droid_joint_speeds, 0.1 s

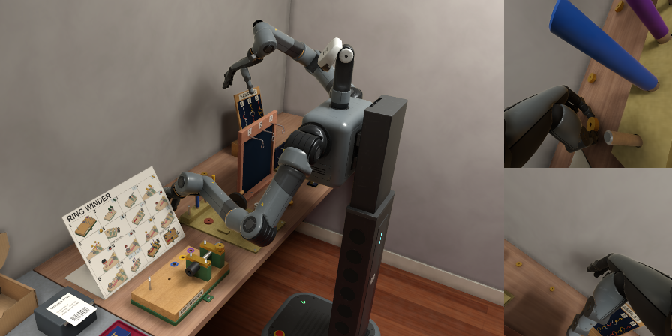R joints 90 61 -45 105 -104 101 -121, 501 -67 432, 0 0 -100, 100 0 0, 96, tips 17 -13 122, 29 106 123, 6 107 125, -18 107 121. L joints 3 44 -20 108 20 -51 0, 579 317 19, 23 28 -93, -88 47 -8, 11, tips 16 -26 123, 25 -63 125, 6 -44 69, -13 -41 62. Torso joints 656. Base. Camera -501 1527 1069, 44 -76 -47, -85 -52 4

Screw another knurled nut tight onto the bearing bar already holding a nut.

[0.00, 0.00, 0.00, 0.01, 0.00, 0.00, 0.00, 0.00, 0.000, 0.000, 0.000, 0.000, 0.000, 0.000, 0.000, 0.000, 0.000, 0.000, 0.000, 0.000, 0.00, 0.03, 0.02, 0.05, 0.03, -0.04, 0.01, 1.00, 0.000, 0.000, 0.000, 0.000, 0.000, 0.000, 0.000, 0.000, 0.000, 0.000, 0.000, 0.000, 0.000, 0.000, 0.000, 0.00]
